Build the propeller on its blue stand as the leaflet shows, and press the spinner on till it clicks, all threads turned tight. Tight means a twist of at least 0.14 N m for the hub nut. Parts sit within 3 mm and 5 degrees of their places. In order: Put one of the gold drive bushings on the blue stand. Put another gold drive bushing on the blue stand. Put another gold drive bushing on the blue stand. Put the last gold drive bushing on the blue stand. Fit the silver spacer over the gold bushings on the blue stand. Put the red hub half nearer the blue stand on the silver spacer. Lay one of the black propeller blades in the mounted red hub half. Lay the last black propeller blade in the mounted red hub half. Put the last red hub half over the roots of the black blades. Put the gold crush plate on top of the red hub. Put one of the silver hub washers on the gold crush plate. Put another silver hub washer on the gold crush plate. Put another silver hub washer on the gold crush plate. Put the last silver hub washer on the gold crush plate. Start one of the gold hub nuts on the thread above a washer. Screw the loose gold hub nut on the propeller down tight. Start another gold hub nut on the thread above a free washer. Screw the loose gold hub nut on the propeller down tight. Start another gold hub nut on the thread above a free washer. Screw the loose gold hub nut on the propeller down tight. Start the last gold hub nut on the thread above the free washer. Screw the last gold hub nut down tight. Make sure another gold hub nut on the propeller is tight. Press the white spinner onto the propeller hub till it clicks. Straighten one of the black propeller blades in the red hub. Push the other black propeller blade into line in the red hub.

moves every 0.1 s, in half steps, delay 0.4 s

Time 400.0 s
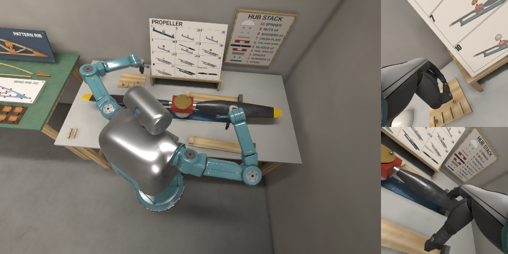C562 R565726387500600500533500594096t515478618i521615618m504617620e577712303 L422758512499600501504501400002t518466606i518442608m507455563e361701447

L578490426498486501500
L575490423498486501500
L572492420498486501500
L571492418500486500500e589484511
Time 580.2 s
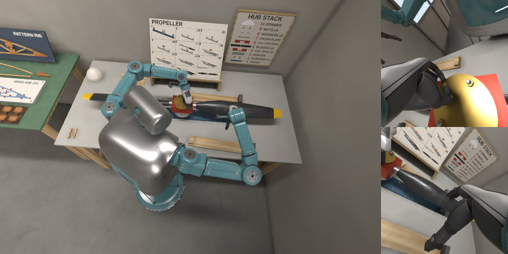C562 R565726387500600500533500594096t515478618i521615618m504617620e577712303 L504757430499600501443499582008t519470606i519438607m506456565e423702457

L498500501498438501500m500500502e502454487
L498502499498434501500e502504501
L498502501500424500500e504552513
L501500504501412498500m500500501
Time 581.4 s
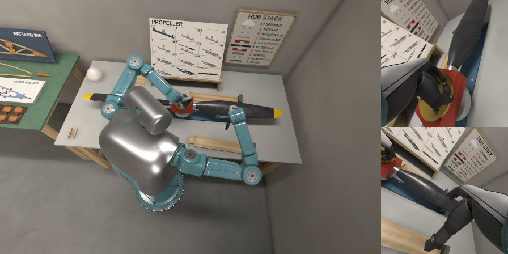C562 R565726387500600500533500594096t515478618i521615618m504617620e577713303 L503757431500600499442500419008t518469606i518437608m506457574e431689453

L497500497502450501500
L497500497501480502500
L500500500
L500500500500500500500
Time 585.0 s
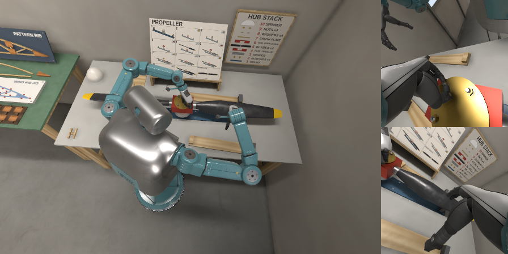C562 R565725387500600500533500594096t515478618i521615618m504617620e577712303 L504757431500600501430500572001t518466606i519443607m507455563e419699458

L497502497501594502500
L497502497503566503500
L499502498503536503500
hold
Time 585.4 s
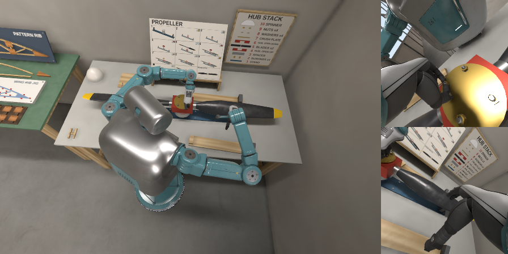C562 R565726387500600500533500594096t515478618i521615618m504617620e577712303 L504757430502600500518500598002t518466606i518443608m507455563e440705451

hold
Lt500491496
L499500498501498502500t500496498i501504498
L499502498501496502500t500501500i500501500
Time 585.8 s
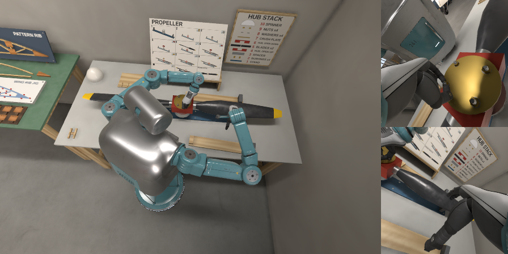C562 R565726387500600500533500594096t515478618i521615618m504617620e577712303 L504757430501600499556500583002t518466606i518443608m507455563e451705443

L500502500502494499500i500499500
L499500498502492499500t500502500i500498500
L499500498501486502500t500503500i500496500m500500501
L498500501501476502500t500504501i499496500
L501500502500456500500t500503500e468496524
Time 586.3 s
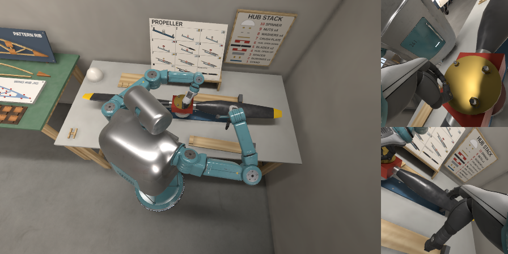C562 R565726387500600500533500594096t515478618i521615618m504617620e577712303 L504757430501600499555500583002t519466606i518443608m507455563e451705443

L501500502500432500500t500501500
L501500504500408500500t500499500i500498500m500500501
L501500504500390500500m500501502e402492550
L499500504500382500500
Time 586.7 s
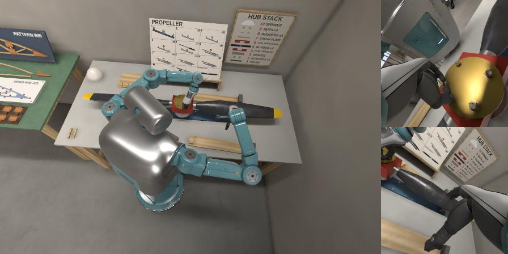C562 R565726387500600500533500594096t515478618i521615618m504617620e577713303 L504757429501600500545500589007t519469606i518439608m507455564e449705445

L499500502499384498500e401468532
L499500502498396499500e422448517
L499500502498408499500
L501500502499416498500e470420492
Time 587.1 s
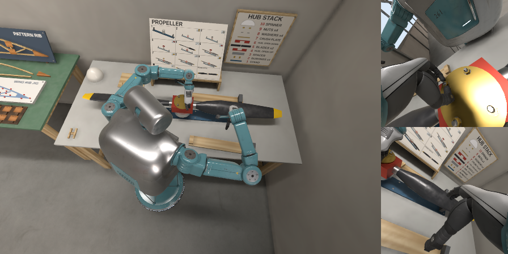C562 R565726387500600500533500594096t515478618i521615618m504617620e577712303 L504757430500600501494499600009t519470606i518438607m506456564e434704454

L500500500499428498500i499499501
L498500499499438498500
L498500499500442500500e506454484
L498502499499440502500e502498499
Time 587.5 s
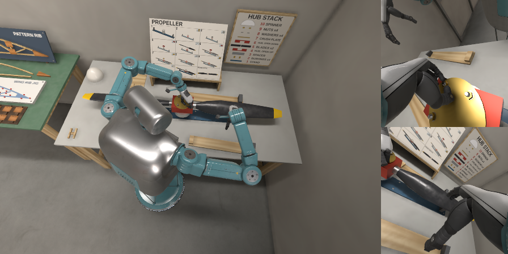C562 R565726387500600500533500594096t515478618i521615618m504617620e577712303 L504757431499600501418499557008t519470606i518437607m507456566e417694458

L499502502500426500500e503550518
L499502504500412500500
L499500504500400500500
L500500500502390499500
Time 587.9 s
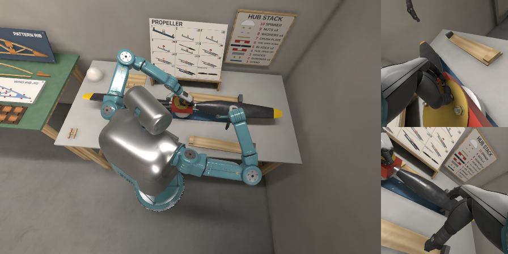C562 R565726387500600500533500594096t515478618i521615618m504617620e577712303 L504757431500600501402500517008t519470606i518437608m507456566e417679454

L500500500502382499500
L498502501500380500500
L498502499501380502500e598504450
L497502497501380504500m500500502e593504443
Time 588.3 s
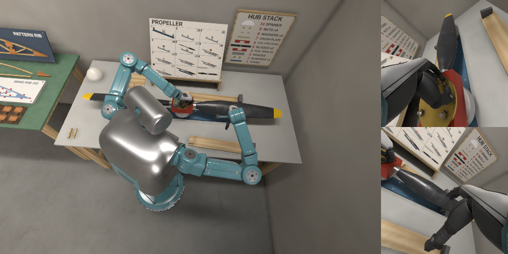C562 R565726387500600500533500594096t515478618i521615618m504617620e577713303 L503757431499600499408499461008t519470606i518437608m507456566e421685455

L496500495501392504500i500501500m500500504
L496500495501416502500t499500500i500501500m500500505
L498502499501448502500m500500505
L499500498501478502500
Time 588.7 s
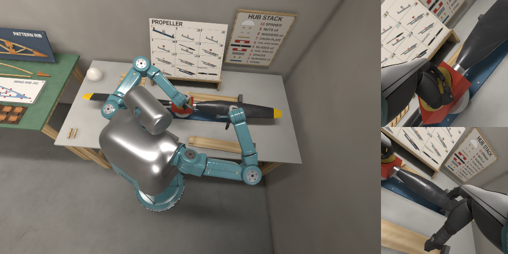C562 R565726387500600500533500594096t515478618i521615618m504617620e577713303 L503757431501600499480499402008t518470606i518437608m507456566e441687447

L499500498500494500500m500500503
hold
hold
hold
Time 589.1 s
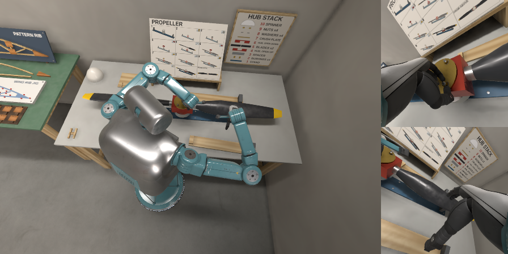C562 R565726387500600500533500594096t515478618i521615618m504617620e577712303 L502757430500600500541500409008t518470606i518437608m507457571e452690440

hold
hold
hold
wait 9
Lm500500501
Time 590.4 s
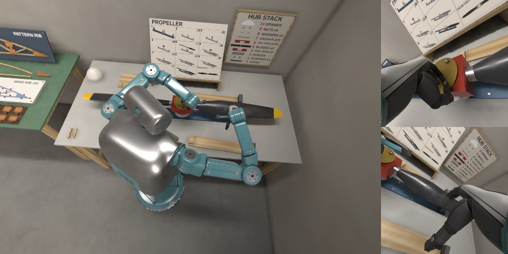C562 R565726387500600500533500594096t515478618i521615618m504617620e577712303 L502757430500600500543500410008t518470606i518437608m507457574e452690440

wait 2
Lt500497500i500503500
L502502499500502500500t500495500i501506500
hold
L500502500500504500500t500497500i501506500
L500502500500506500500t500502499i500501499e501486496
L500502500498510501500t500498498i500505497m499500498e497480497
L502502499498516501500t501493496i501508495m500500497
L502500499500524500500t501490496i502510495m500500497
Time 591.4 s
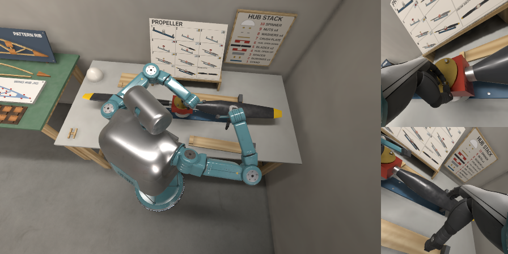C562 R565726387500600500533500594096t515478618i521615618m504617620e577712303 L502757430500600500543500409002t518466607i519441609m507457574e452690440

L500500500500544500500m500500497
L501502502500566500500m500500497
L502502501500592500500m500500497
L502502501500610500500m500500497
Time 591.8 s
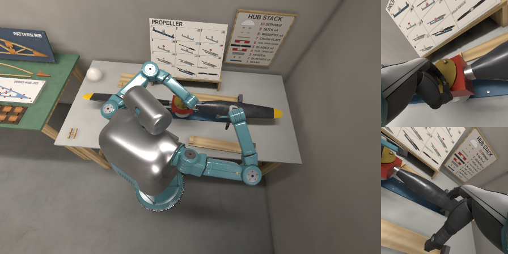C562 R565726387500600500533500594096t515478618i521615618m504617620e577712303 L502757430500600499536499407002t517467606i518443607m506457573e451688440

L502502501500618500500
L504502501500618500500m500500497e404502543
L504502499500616500500
L504502499500612500500m500500497e418506527
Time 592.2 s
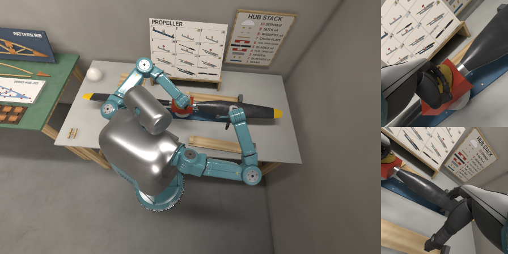C562 R565726387500600500533500594096t515478618i521615618m504617620e577712303 L503757431500600500478500402002t517466606i519443608m507456569e443685445

L504502499500598500500
L501502498500580500500
L501502498501570502500m500499498
L503502497501568502500
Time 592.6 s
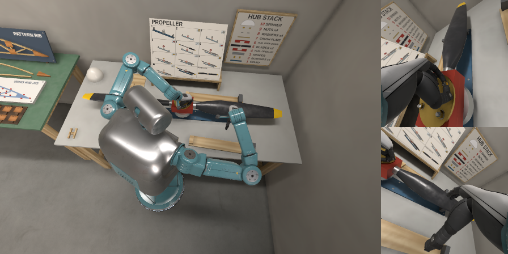C562 R565726387500600500533500594096t515478618i521615618m504617620e577712303 L503757431500600500412500453002t518466607i519443608m507456566e423685454

L503502497500568500500e500524506
L501502498500566500500
L501502498500566500500
L501504498501578502500
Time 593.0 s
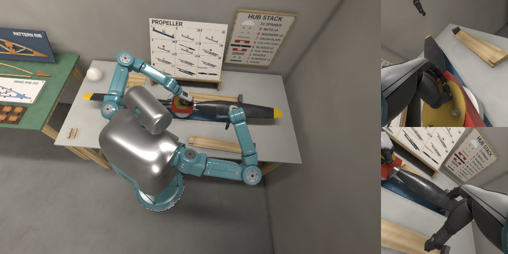C562 R565726387500600500533500594096t515478618i521615618m504617620e577713303 L503757431500600500400500505002t518466607i519443608m506456564e415686456

L501504498501594502500e555554494
L501504498501606502500
L501504496500614500500
L499504496500620500500e610518456
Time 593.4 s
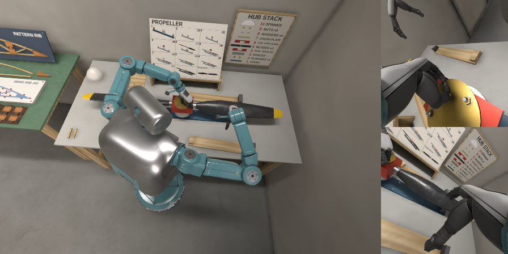C562 R565726387500600500533500594096t515478618i521615618m504617620e577712303 L504757431500600501414500551002t518467607i519443608m506455562e416694458

L499504496501620502500
L499502496501606502500
L499502498501584502500
L499502498502554501500e545492468
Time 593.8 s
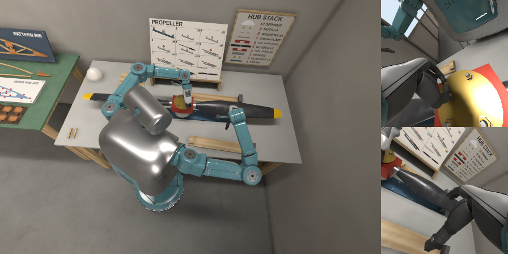C562 R565726387500600500533500594096t515478618i521615618m504617620e577712303 L504757430502600500484500599002t518467607i519443608m506455562e430704455

L499502498502524501500
hold
hold
Lt500493496i501506497
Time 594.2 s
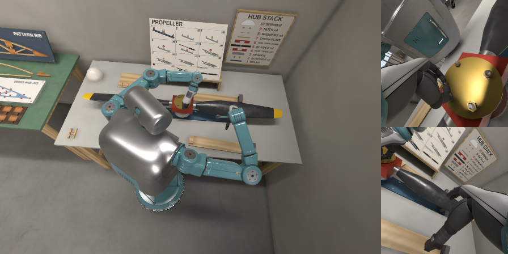C562 R565726387500600500533500594096t515478618i521615618m504617620e577712303 L504757430501600499551500586002t519467607i519443608m506455562e449706444

L500502500502496501500t500497499i500502499
L500502500501492502500t500501500i500499500
L500502500501490502500t500502500i500499500
L500502500501484502500t500502500i500498500
L500500500501476502500t500503500i500497501
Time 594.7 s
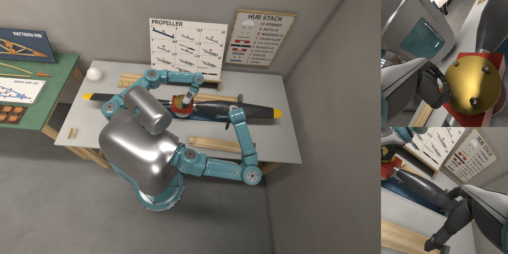C562 R565726387500600500533500594096t515478618i521615618m504617620e577712303 L504757430501600499556500583002t519467607i519444608m506455562e451704443

L501500502500456500500t500503500i500496501
L501500502502434499500e446498537
L501502504500408500500t499500500i499497500m500501503
L501500504500390500500t500498500m500501505e402492550
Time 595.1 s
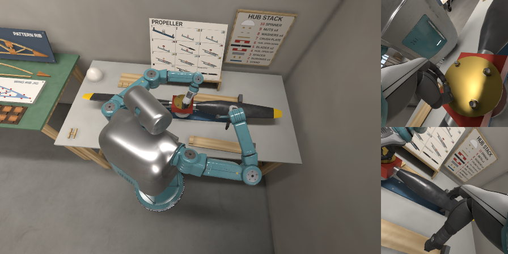C562 R565726387500600500533500594096t515478618i521615618m504617620e577712303 L504757429501600499552500586004t519468607i519443607m506455562e450705444

L499500504500382500500t499498500m500500506
L499500502498382501500m500500506e399466533
L499500502498396499500e420448518
L499500502499410498500m500500503
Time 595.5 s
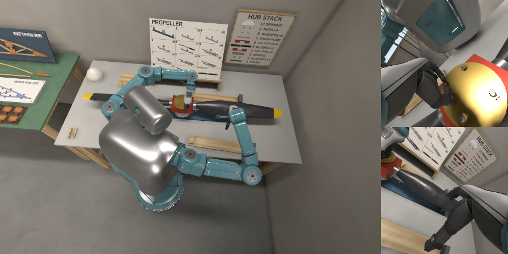C562 R565726387500600500533500594096t515478618i521615618m504617620e577712303 L504757430501600501505499600009t519471607i519439607m506456563e439705451

L499500502499418498500m500500502e467422493
L498500501499428498500m500500502
L498500499498438499500m500500502
L498500499498442501500i499500500e507454483
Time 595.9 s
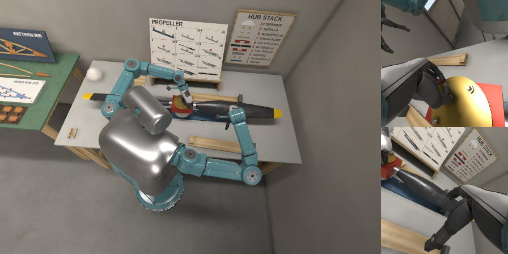C562 R565726387500600500533500594096t515478618i521615618m504617620e577712303 L504757431500600501429499570008t518470607i518437607m506456570e420698458

L498502501499440502500e505494496
L500502500500428500500e505544515
L501500502502414499500e517556514
L499500502502402499500
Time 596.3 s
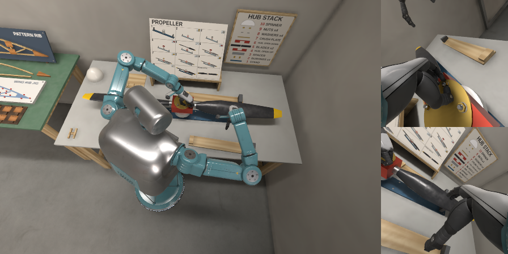C562 R565726387500600500533500594096t515478618i521615618m504617620e577712303 L504757431500600501404500529008t518470607i518437608m507457573e416681455

L498500501500392500500e575504479
L500500500500384500500m500500501
L500500500502380499500e602500457
L498502499502378501500e600500449
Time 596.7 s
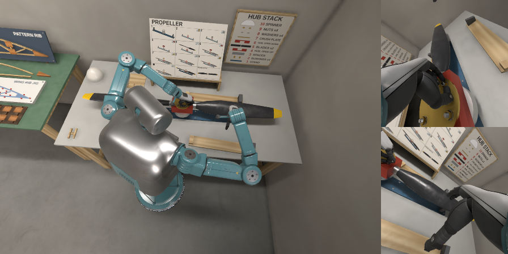C562 R565726387500600500533500594096t515478618i521615618m504617620e577713303 L503757431499600500404499472007t518469607i518437607m507457573e418686456

L497500497501380502500e588500446
L497500497501392502500
L499500496501414502500e554516463
L499500496501444502500
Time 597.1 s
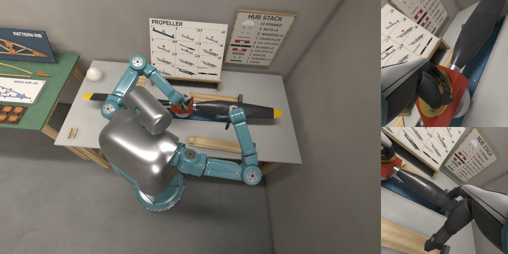C562 R565726387500600500533500594096t515478618i521615618m504617620e577712303 L503757431500600499457499410007t518469607i518437608m507457574e436687450

L499500498501474502500
hold
hold
L498500499t500497500i500502500
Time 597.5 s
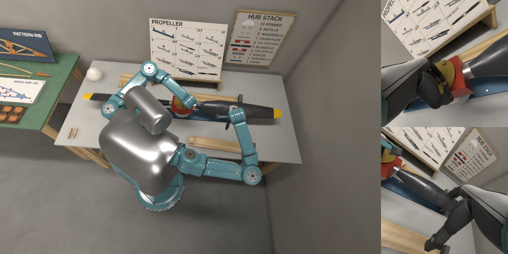C562 R565726387500600500533500594096t515478618i521615618m504617620e577712303 L503757430500600500532500405007t518469607i518437608m507457574e451689441

Lt500495499i501505500
L498500501499502498500
Lt500497500i501505500
L500500500500504500500t500499498i500503498
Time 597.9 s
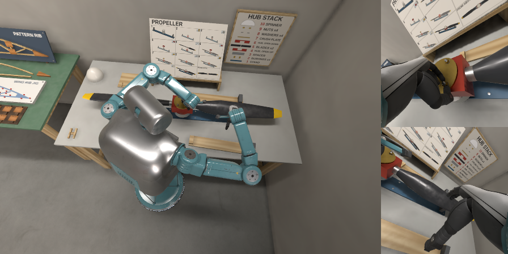C562 R565726387500600500533500594096t515478618i521615618m504617620e577712303 L503757430499600500543500410007t518469607i518437608m507457574e453690439

Lt501490495i502510494m500500497e499492498
L502502499500506500500t502483490i503516489e497482497
L502500499500512500500t503481489i504518488m500500497e497482497
L502500501500530500500m500500497
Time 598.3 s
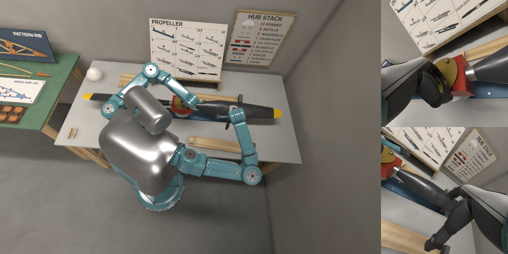C562 R565726387500600500533500594096t515478618i521615618m504617620e577712303 L502757430500600500542500409002t518466607i519441608m507456574e452689440

L501502502500544500500t502481488m500500497
L501502502500532500500m500500497
Lm500500497
L502500499498502501500
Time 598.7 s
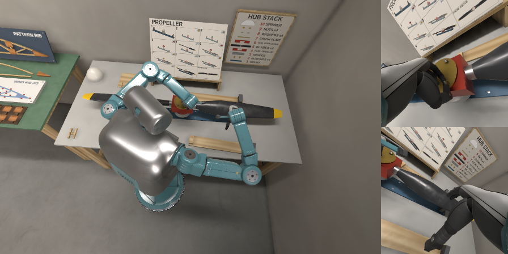C562 R565725387500600500533500594096t515478618i521615618m504617620e577712303 L502757430500600500535500406002t518466606i518441608m507456571e452687439

Lm500500497
hold
L501500502500508500500t503482489i504518488m500500497
L501500504500546500500e473484514
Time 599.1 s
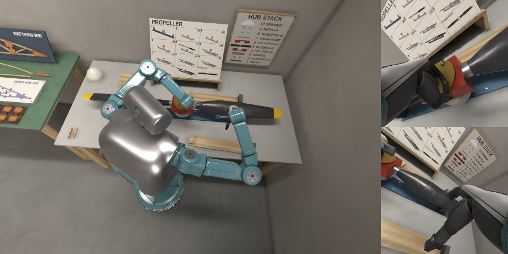C562 R565726387500600500533500594096t515478618i521615618m504617620e577712303 L502757430500600500517500401002t517466606i518441608m507456567e448685441

L501500504500580500500
L501500502500562500500m500499499
L502502501500524500500
hold
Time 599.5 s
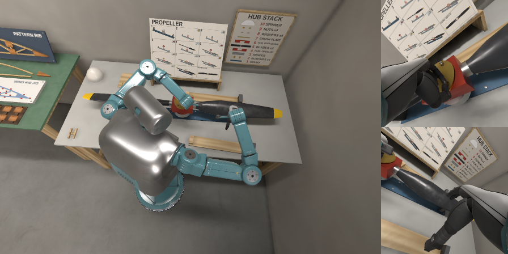C562 R565726387500600500533500594096t515478618i521615618m504617620e577712303 L502757430500600499514499401000t516463605i519444607m507456565e448685442

hold
L502502501499520502500
L502502501499536502500
L502502501501528502500
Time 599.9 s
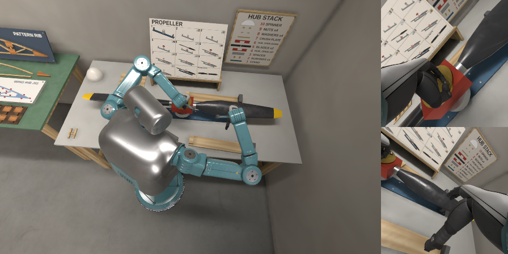C562 R565726387500600500533500594096t515478618i521615618m504617620e577712303 L502757431500600500475500403000t517463605i519444608m507455563e441683446

hold
hold
hold
L504502499499520502500e489494503
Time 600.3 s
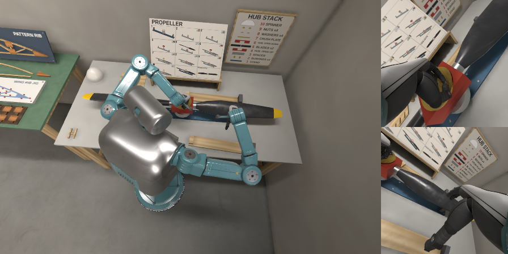C562 R565726387500600500533500594096t515478618i521615618m504617620e577712303 L502757431500600500461500408000t517463605i519444608m507455563e437683448

L504502501499536502500
L504502499501528502500
hold
hold
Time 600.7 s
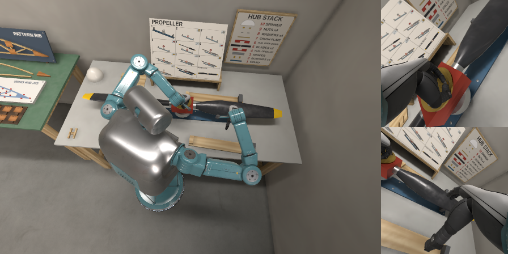C562 R565726387500600500533500594096t515478618i521615618m504617620e577712303 L502757431500600500457500410000t518463605i519444608m507455563e436683448

hold
L505502496501500502500t501486493i503514491
L505502496501498502500t500495498i501505498
L505502496501494502500t500501500i500499500
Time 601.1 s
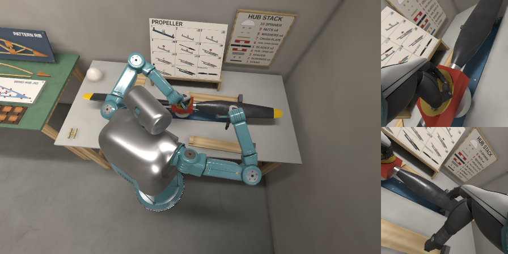C562 R565726387500600500533500594096t515478618i521615618m504617620e577712303 L502757431500600500444500417000t519463605i519443608m507455563e432682450

L505502496501490502500t500502500
L505504496501486502500t501502501i500498500
L505502496501476502500t500503502i499497500
L505502496501456502500t500505501i499495500e545502476
L503502497501438502500t500505501
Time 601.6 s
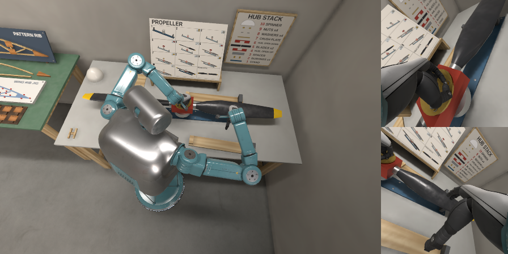C562 R565726387500600500533500594096t515478618i521615618m504617620e577712303 L502757431500600499447500415000t518464605i519443608m507455563e432682450

L504500499501436502500t500502499i498495501
L502500499501444504500t500498499i498495501
L500500500501458504500e535502477
L499500498501470502500t500499500i500499500m500501504
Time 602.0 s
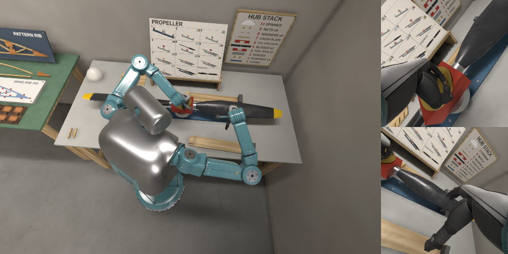C562 R565726387500600500533500594096t515478618i521615618m504617620e577712303 L502757431500600499463499407004t518467607i519441607m507455563e437682448

Lm500501506
L500502500500494500500i500501500m500500506
Lm500500506
L500500500
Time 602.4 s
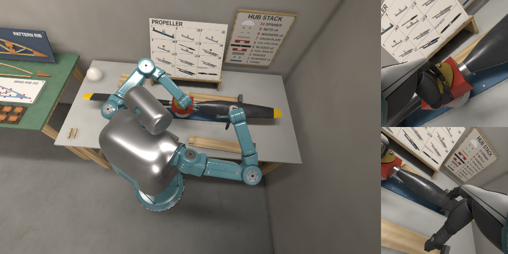C562 R565726387500600500533500594096t515478618i521615618m504617620e577713303 L502757430500600499505499400007t518468606i518436608m507455563e446684443

Lt499501500m499500503
Lm499500502
hold
hold
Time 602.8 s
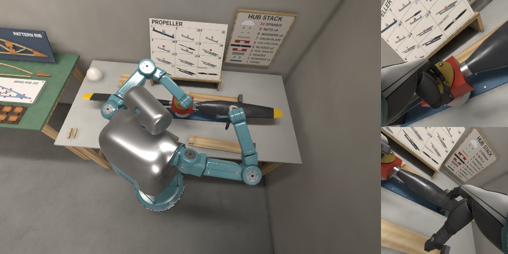C562 R565726387500600500533500594096t515478618i521615618m504617620e577713303 L502757430500600499510499401007t518468606i518437608m507456571e447684442

Lm500500501
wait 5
Lm500500501
hold
hold
Lt500497501i500504500
L501500502502502499500t500496501i500505500
Lt500496500i500505500
L500502500500502500500t500499500i501505500
L500502500500504500500t501495497i501506497m500500499
L500502500500506500500t502487493i503513492m500500497
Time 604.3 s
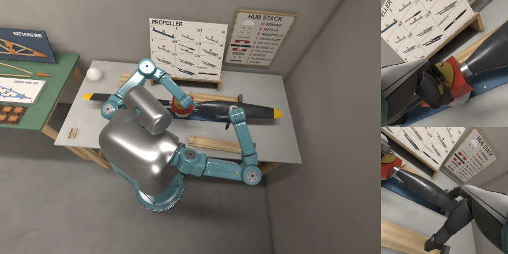C562 R565726387500600500533500594096t515478618i521615618m504617620e577713303 L502757430500600499510499400007t517469606i518437608m506457574e447684442

L502502499501506502500t502480488i504518487
L502502499500508500500m500500497
L502502499500512500500i500518488m500500497
L498502501500514500500i503519487m500500497
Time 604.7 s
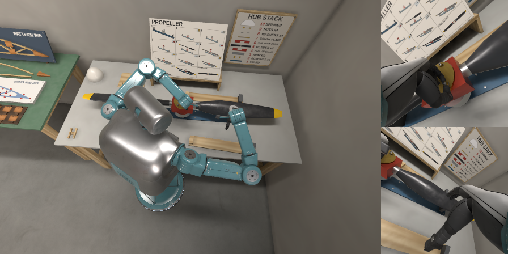C562 R565726387500600500533500594096t515478618i521615618m504617620e577713303 L502757431500600500508500400002t518467607i518442609m506457574e447684442

Li503517489m500500497
Lt502483491i504518486m500500497
Lm500500497
Lm500500497
